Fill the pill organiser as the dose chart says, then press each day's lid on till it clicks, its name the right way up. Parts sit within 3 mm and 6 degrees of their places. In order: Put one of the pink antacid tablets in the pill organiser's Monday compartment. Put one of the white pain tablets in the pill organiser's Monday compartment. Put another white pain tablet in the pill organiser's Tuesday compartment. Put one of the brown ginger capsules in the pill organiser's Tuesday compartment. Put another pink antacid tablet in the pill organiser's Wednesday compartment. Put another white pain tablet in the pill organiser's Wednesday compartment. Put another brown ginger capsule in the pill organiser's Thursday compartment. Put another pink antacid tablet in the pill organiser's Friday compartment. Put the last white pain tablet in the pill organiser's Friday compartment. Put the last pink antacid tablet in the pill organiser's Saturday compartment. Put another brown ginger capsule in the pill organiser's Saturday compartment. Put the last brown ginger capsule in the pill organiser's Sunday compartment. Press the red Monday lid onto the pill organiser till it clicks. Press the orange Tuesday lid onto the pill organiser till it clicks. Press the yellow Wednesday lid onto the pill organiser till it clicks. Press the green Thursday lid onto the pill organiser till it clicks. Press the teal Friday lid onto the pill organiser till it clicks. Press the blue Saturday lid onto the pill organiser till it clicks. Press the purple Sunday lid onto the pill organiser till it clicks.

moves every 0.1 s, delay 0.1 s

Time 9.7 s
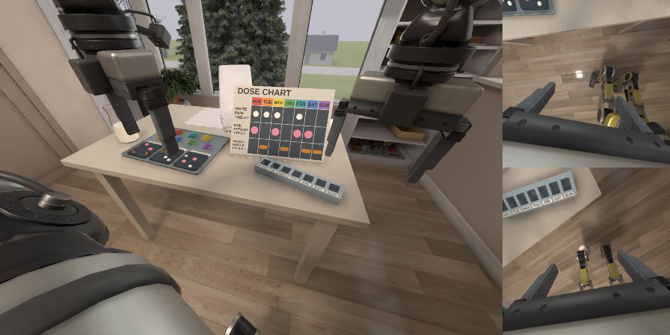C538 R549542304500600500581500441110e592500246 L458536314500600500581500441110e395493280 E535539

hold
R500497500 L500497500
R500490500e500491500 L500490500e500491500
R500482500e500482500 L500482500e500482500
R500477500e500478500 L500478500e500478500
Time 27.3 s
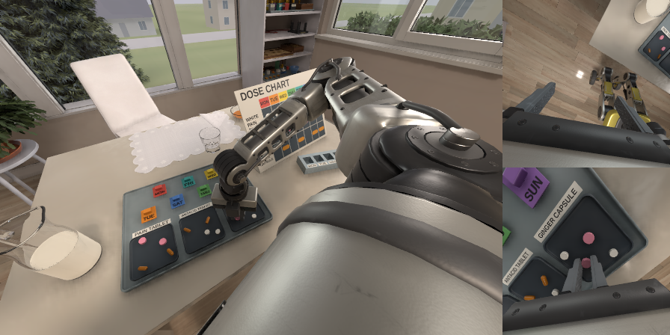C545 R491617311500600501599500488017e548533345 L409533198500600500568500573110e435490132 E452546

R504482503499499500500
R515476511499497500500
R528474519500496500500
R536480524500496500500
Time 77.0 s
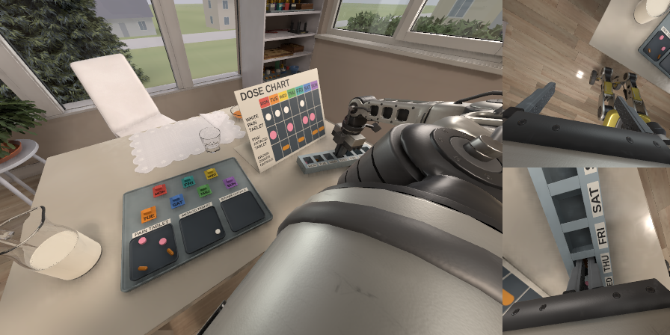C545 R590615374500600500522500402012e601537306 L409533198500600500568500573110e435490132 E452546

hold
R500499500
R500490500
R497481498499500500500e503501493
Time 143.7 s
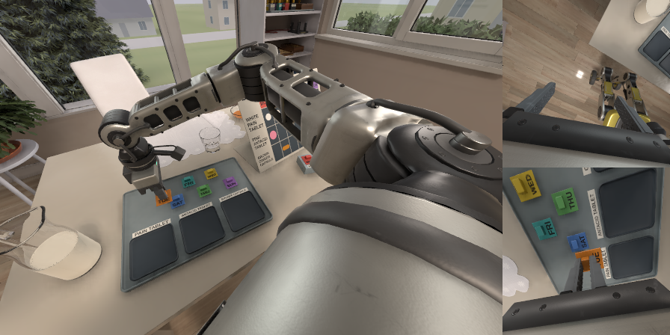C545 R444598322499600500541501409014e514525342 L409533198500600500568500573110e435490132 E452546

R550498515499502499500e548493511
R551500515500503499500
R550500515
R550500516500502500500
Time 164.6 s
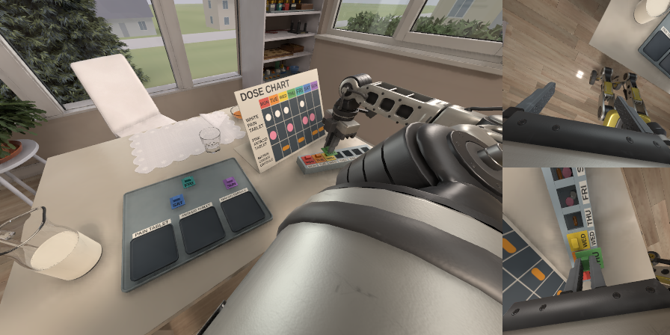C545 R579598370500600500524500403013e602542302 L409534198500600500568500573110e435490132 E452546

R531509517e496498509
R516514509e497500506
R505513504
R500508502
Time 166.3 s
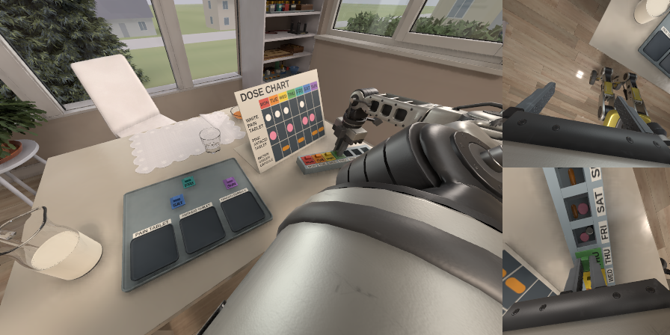C545 R590611376500600500523500403014e601542307 L409534198500600500568500573110e435490132 E452546

R501519500
hold
hold
R501510500
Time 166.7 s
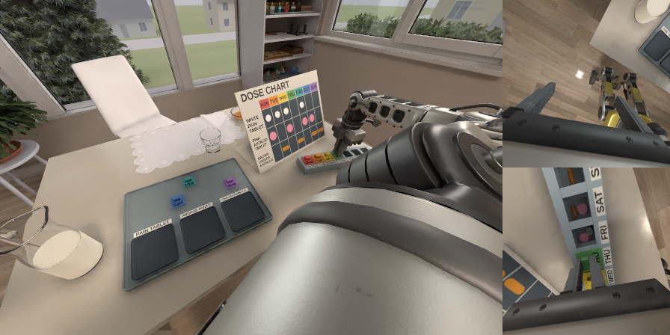C545 R590611377501600500523500403014e601543307 L409534198500600501568499573110e435490133 E452546

R501502500499500501512
R500501500
R500501500
hold
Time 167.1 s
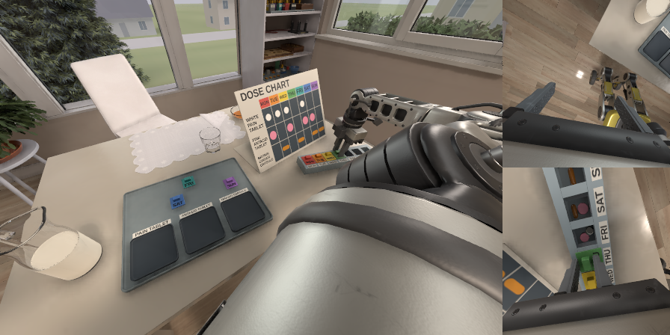C545 R590610376500600500523500403026e601542306 L409534198500600500568500573110e435490132 E452546

R500499500
R498492499
R494485496
R479485487500499500500e505502490
R464488478500498500500e506504487
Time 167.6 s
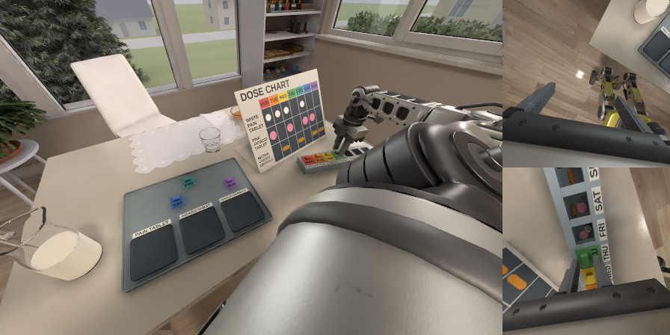C545 R587606374500600500523500403026e602542303 L409534198500600500568500573110e435490132 E452546

R457492474500498500500e505502489
R456495473500498500500e503501493
R455498472499498500500e501502497
R454500472499498501500e499500502
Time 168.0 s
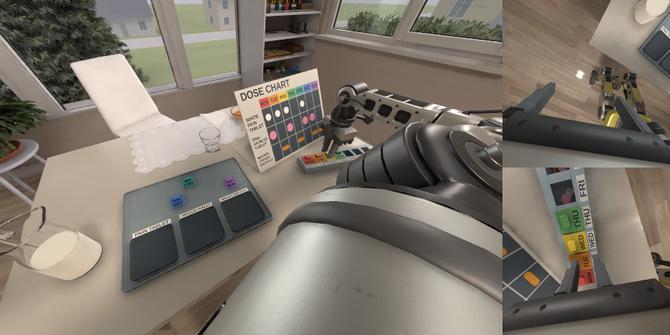C545 R568603363500600500526500403026e603543300 L409533198500600500568500573110e435490132 E452546

R454500473500498501500e497497507
R454500473500498500500e495496512
R452500475500497500500e492496518
R451500478e487492526
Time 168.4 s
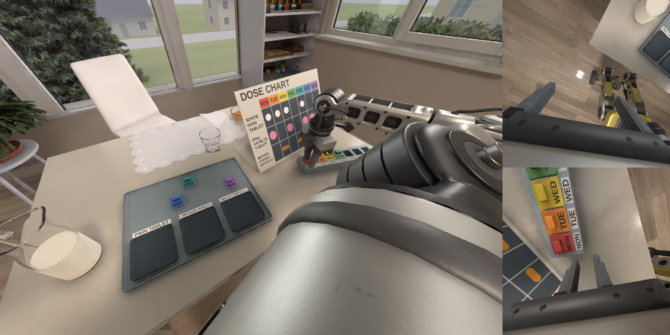C545 R547602351500600500529500404026e601541305 L409533198500600500568500573110e435490132 E452546

R451500481499498501500e480489533
R450500483499498501500e475481538
R449500486500498500500
R449501489500498500500
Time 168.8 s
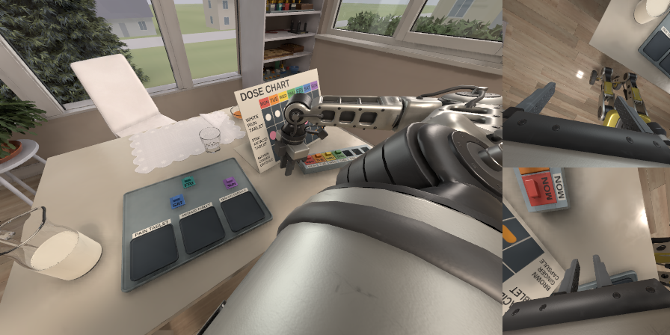C545 R525603343500600500532500405026e590534322 L409534198500600500568500573110e435490132 E452546

R448500492499498501500
R447500494499498501500e449484535
R446500498500497501500e447489529
R446500501
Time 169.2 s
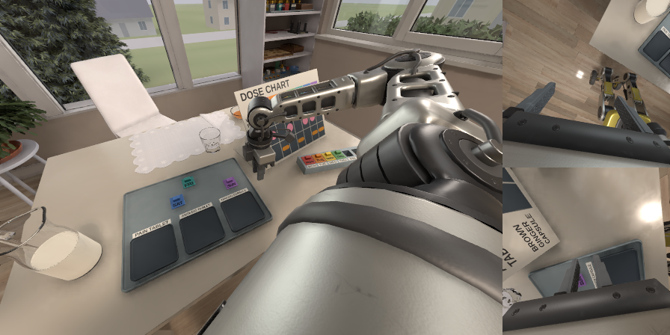C545 R502603341500600499536499407026e567526339 L409533198500600500568500573110e435490132 E452546

R447499503500498500500
R447500505500497500500
R447500507500497501500
R448501507500498501500
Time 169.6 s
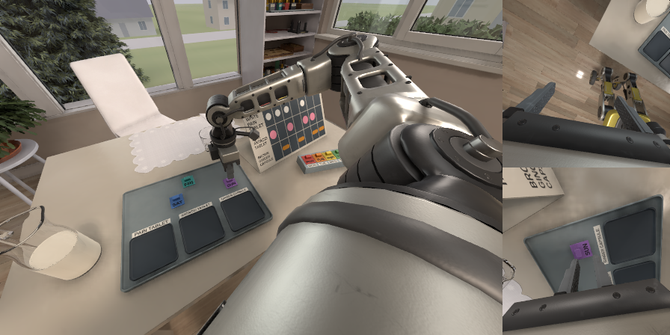C545 R478602343501600499539499408026e543523345 L409533198500600500568500573110e435490132 E452546

R448503507501498501500
R448504507501498501500
R452507507500498500500
R459510506500498500500
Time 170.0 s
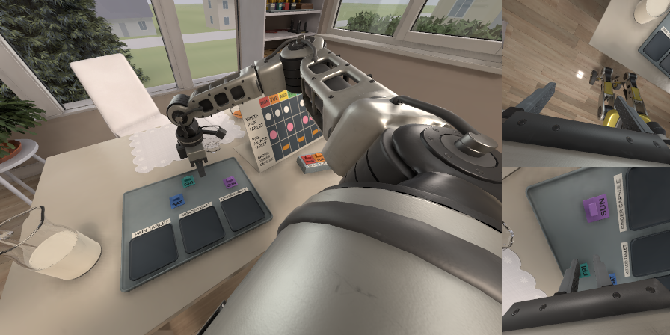C545 R455604346500600499542499409026e520526344 L409533198500600500568500573110e435490132 E452546

R474513504
R488515503
R497511502
R500506501e497498499
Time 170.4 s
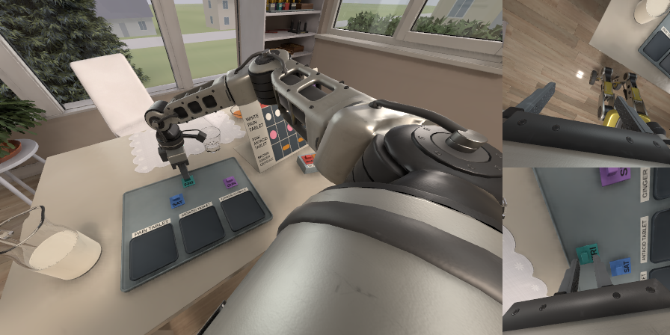C545 R445609348500600499543499410026e512530342 L409533198500600500568500573110e435490132 E452546

Re499496500
hold
hold
hold
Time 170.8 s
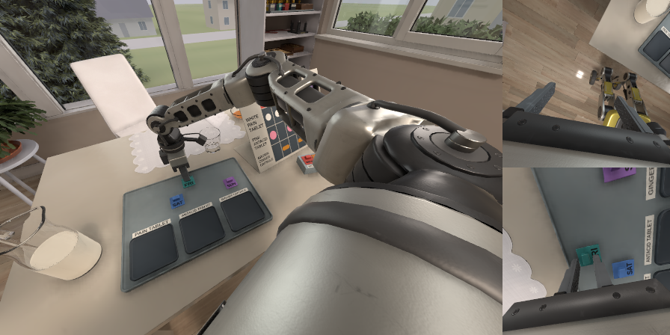C545 R445610348500600499543499410026e512529342 L409533198500600500568500573110e435490132 E452546

R500505500501499500500
R500510500
R500511500500499500500
R500509500500499500497
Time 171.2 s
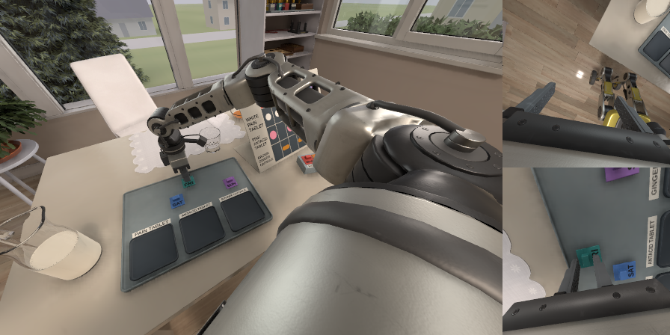C545 R445613348500600500544500410026e511531341 L409533198500600500568500573110e435490132 E452546

R500507500500500500500
R500504500500500500497
hold
R499500500500500500497
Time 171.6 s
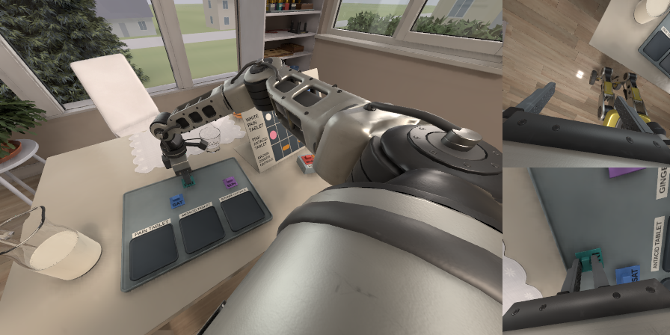C545 R445616348500600500544500410020e511532341 L409533198500600500568500573110e435490132 E452546

hold
R500500500500500500497
hold
R500500500500500500497
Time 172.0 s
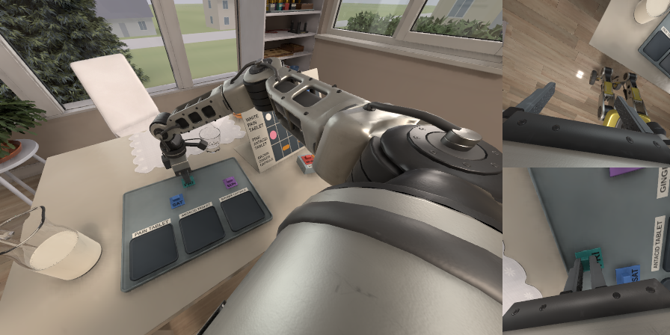C545 R444616348500600500544500410014e511532341 L409533198500600500568500573110e435490132 E452546

R500498500
R501490500500500500497
R504480499500501500500
R516471498500502500497
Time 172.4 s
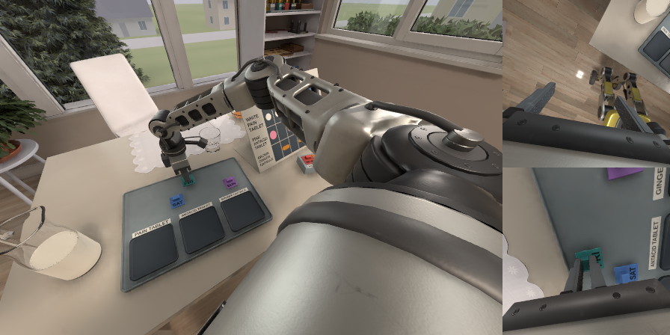C545 R445611348500600500544500410013e512530342 L409533198500600500568500573110e435490132 E452546

R530467497500502500500
R542472496500502500500
R549481495499502500500
R552489494499502500500
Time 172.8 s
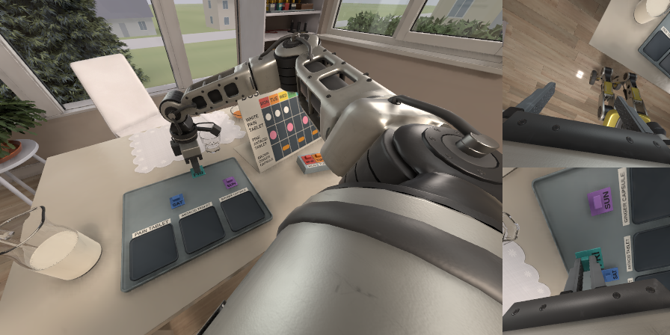C545 R462599346499600500541500409013e532522345 L409533198500600500568500573110e435490132 E452546

R554493494500502499500
R554496494500502499500
R554499494499502499500
R554500495499502499500e554506486
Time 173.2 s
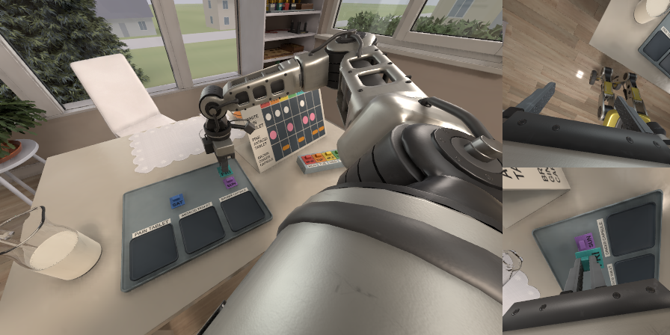C545 R486597343500600500538500408013e556523343 L409533198500600500568500573110e435490132 E452546

R554500497500502500500e554509480
R554501500500503500500
R554501502
R554500505500502499500
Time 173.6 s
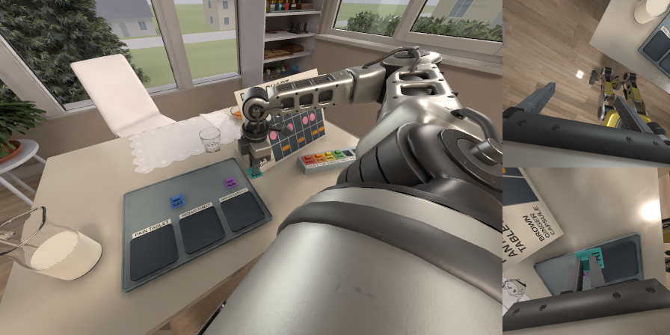C545 R510598342499600500535500406013e581529330 L409534198500600500568500573110e435490132 E452546

R554500507500502499500
R553500510500502499500e538519458
R553500512500503499500e530518459
R552500515e525514461
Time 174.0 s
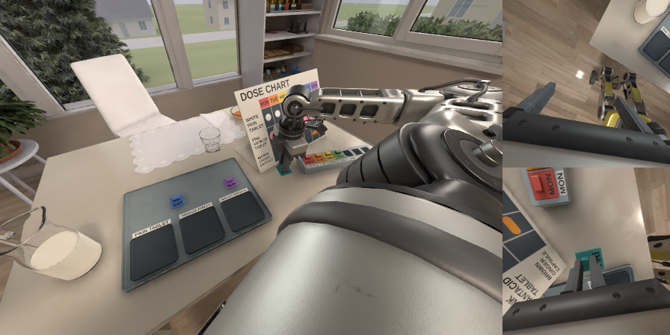C545 R534597345499600500531500405013e598538311 L409533198500600500568500573110e435490132 E452546

R552500518500502499500e518509467
R551501520500503499500e513507473
R549501522e509503480
R548500525500502500500e505501488
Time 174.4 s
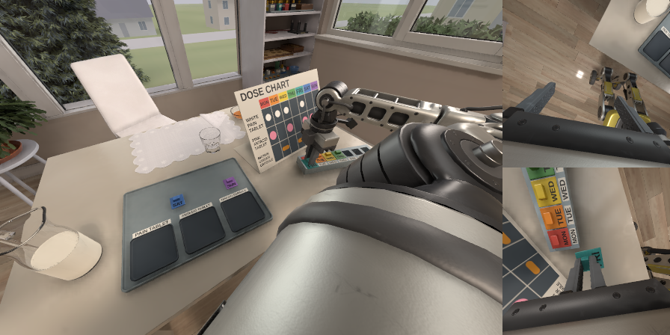C545 R557598354500600500528500404013e604541299 L409534198500600500568500573110e435490132 E452546

R547500527500503500500e502500495
R546500527e500500500
R546500527500502499500e499499503
R546501528501502499500e497498508
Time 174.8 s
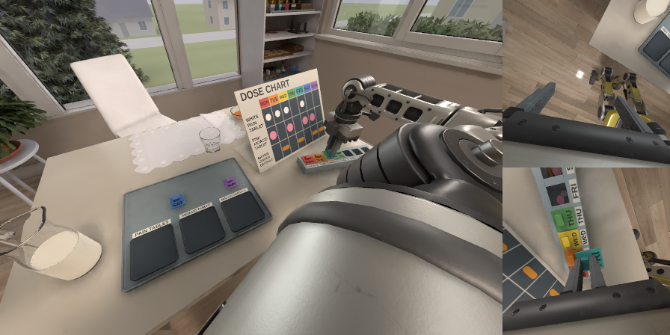C545 R578598365499600499525499403013e604541298 L409533198500600500568500573110e435490132 E452546

R545502528501502500500e495498513
R543504527501502500500e494497514
R538507524501502499500e492498518
R524511516
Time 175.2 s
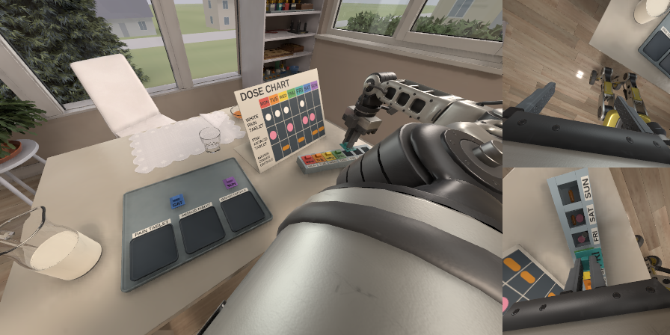C545 R598600376499600500522500402013e602540304 L409533198500600500568500573110e435490132 E452546

R510514508
R503511503
R500506501
hold
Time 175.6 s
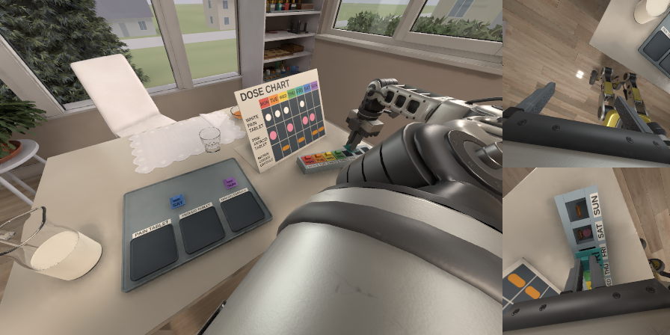C545 R601604377500600500521500402013e601540306 L409534198500600500568500573110e435490132 E452546

hold
hold
R500506501
R499511502499499500500
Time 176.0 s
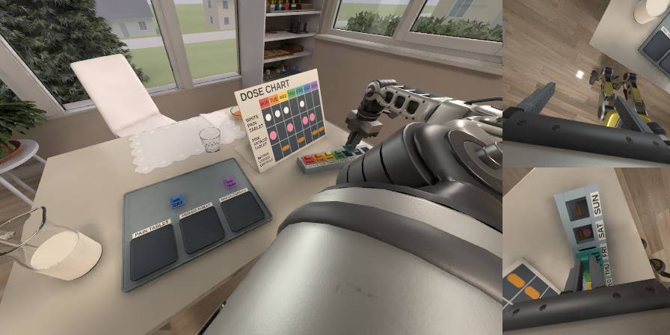C545 R601606378500600500521500402013e601540306 L409534198500600500568500573110e435490132 E452546

R499511501
R499508501500500500500
R500508500
R500509500
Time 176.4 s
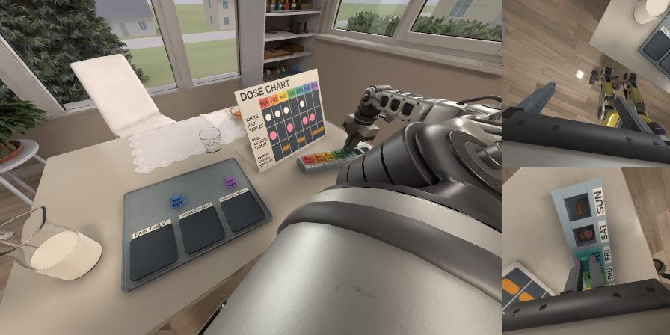C545 R600609378500600500522500402013e600540308 L409534198500600500568500573110e435490132 E452546

R500515500
R500518501
R500519501
hold
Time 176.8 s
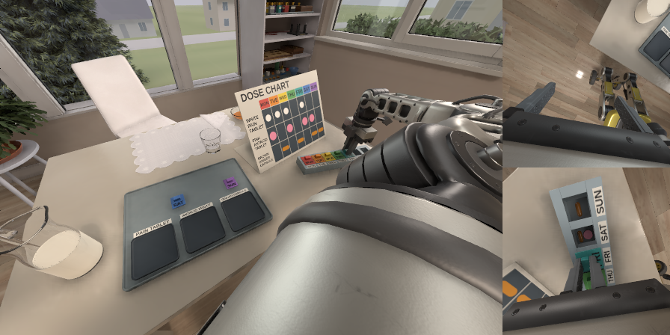C545 R601611379501600500522500402014e600540310 L409534198500600501568499573110e435490133 E452546

hold
hold
R500510501e501504496
R499503501500500501512e502504496
R499501501
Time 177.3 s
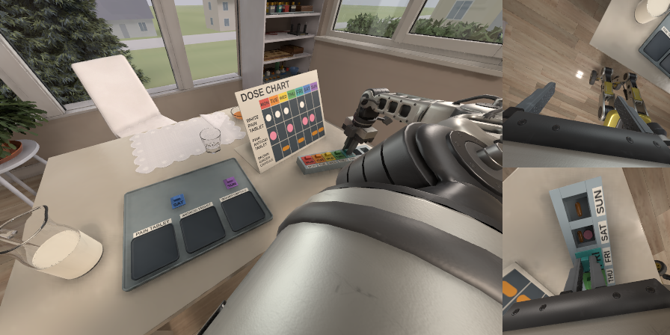C545 R601610378500600500522499402014e600540308 L409534198500600500568500573110e435490132 E452546

hold
hold
R499499500
R498492499
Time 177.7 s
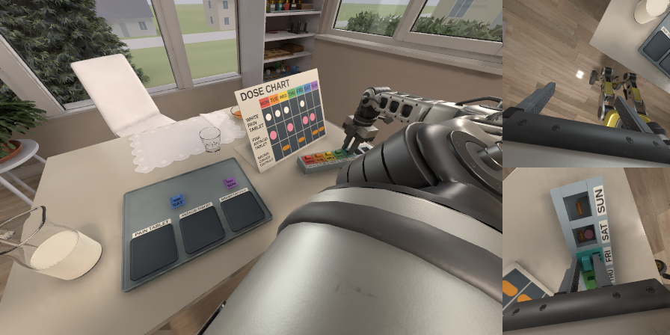C545 R600610378500600500522500402026e600540308 L409533198500600500568500573110e435490132 E452546

R493485496
R477484488500499500500
R462488480500498500500e508502484
R455493477500498500500e506504487
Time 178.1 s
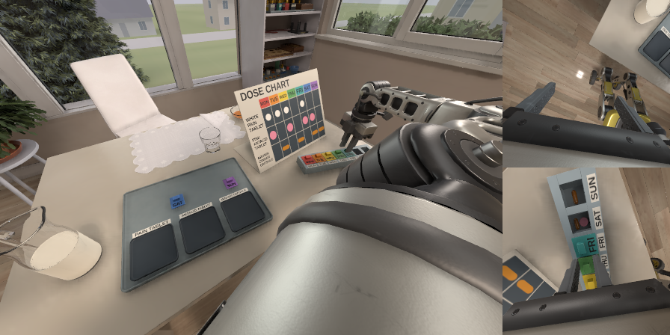C545 R590604373500600500524500403026e602540303 L409533198500600500568500573110e435490132 E452546

R453496476500498500500e504502491
R452498475499498500500e502501495
R451499475499498501500e500502499
R451500476500498501500
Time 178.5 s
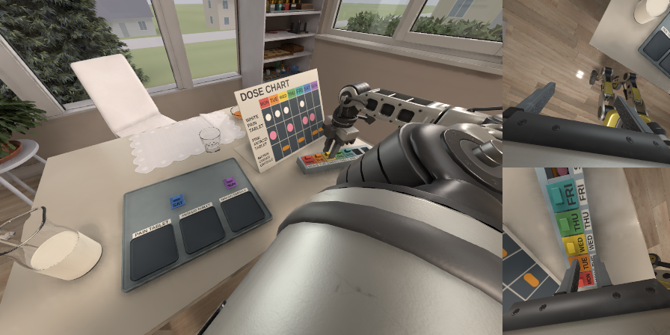C545 R569603363500600500527500404026e604541300 L409534198500600500568500573110e435490132 E452546

R452500476500498501500
R451500476499498501500e494498513
R450501477499498500500e491498519
R450500479500497500500e487494525
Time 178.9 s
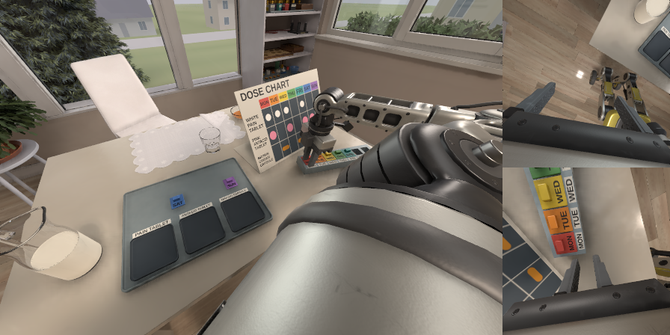C545 R547603353500600500530500404026e601540306 L409533198500600500568500573110e435490132 E452546

R450500480e483491529
R450500480499498501500e478489533
R450500482499498501500
R450500483500498500500
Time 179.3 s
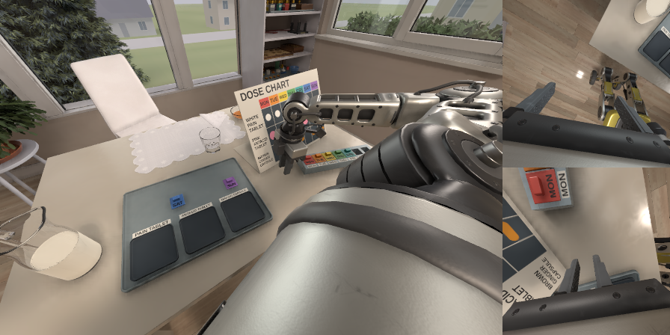C545 R524602345500600500533500406026e591534321 L409533198500600500568500573110e435490132 E452546

R449500484500498500500
R448501485500498501500
R448500486500498501500
R448499487500498500500
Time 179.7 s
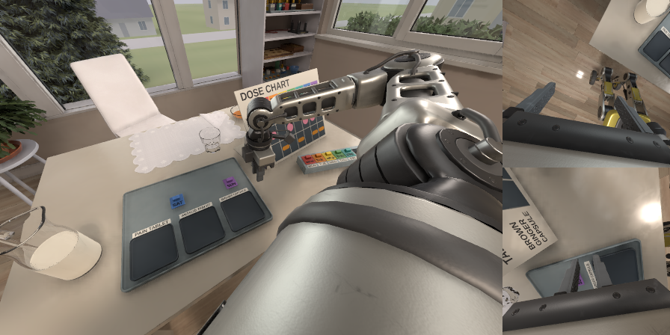C545 R501602338500600500536500407026e570527337 L409533198500600500568500573110e435490132 E452546

R447500488500498500500
R447500489500498501500
R447500490499497501500
R447500491
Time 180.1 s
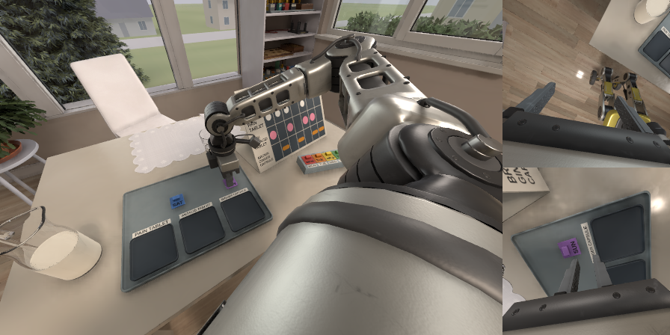C545 R478602334500600499539499408026e545524345 L409533198500600500568500573110e435490132 E452546

R447501491500498501500e444497500
R447503490501497501500
R448504491
R451507491500498500500
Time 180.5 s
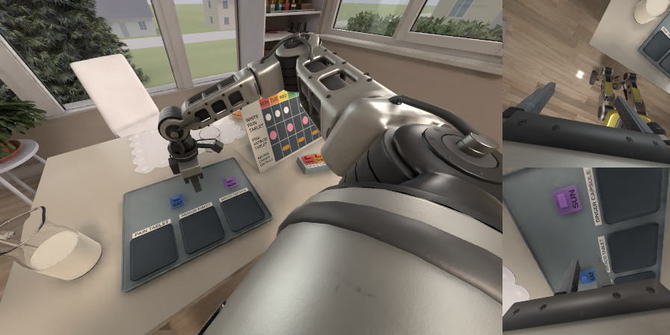C545 R454604330500600500542500409026e520524344 L409533198500600500568500573110e435490132 E452546

R458510492500498500500
R472513495
R487515499500499501500
R496512500
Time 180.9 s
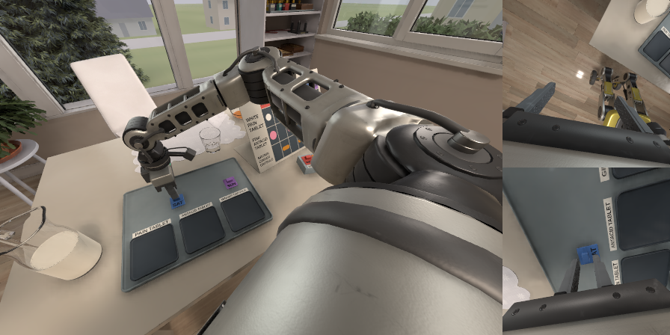C545 R441609328500600499544499410026e507529340 L409533198500600500568500573110e435490132 E452546

R499506500
hold
R501500501
hold
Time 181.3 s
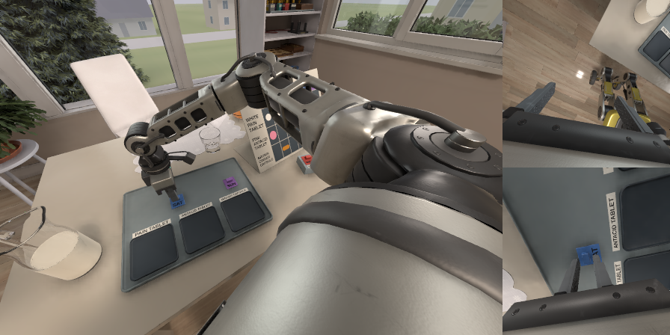C545 R440611328500600499544500410026e507530340 L409533198500600500568500573110e435490132 E452546

hold
R500505500
R501509500
R501511500
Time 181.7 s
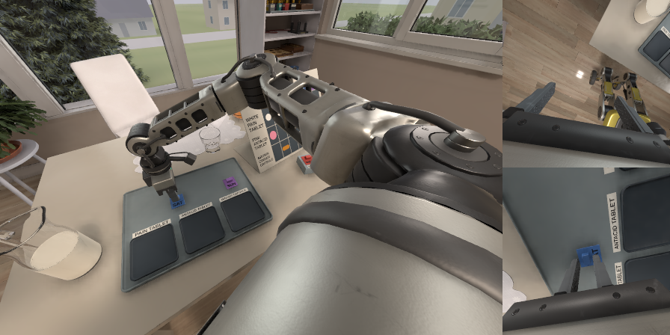C545 R441613328500600500544500410026e507531340 L409533198500600500568500573110e435490132 E452546

R500509500501501500497
R500506500
R500503500500500500497
hold
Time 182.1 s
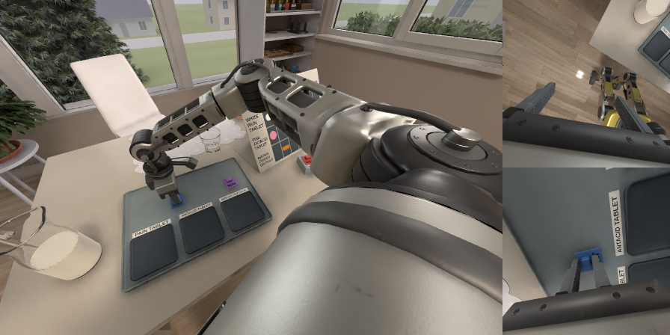C545 R441616328500600500544500410020e506532339 L409533198500600500568500573110e435490132 E452546

R500500499500500500497
hold
R500500500500500500497
hold
